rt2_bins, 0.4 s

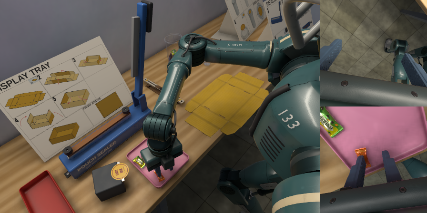R 384 79 26, 1 1 -100, -70 -72 -1, 31. L 348 423 169, 0 0 -100, 0 -100 0, 110. Base. Camera 244 371 630, 28 -65 -71, -95 -30 -9

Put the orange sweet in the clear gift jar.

0 138 138 134 128 128 128 182 128 128 128 128 128 128 0 128 128 128
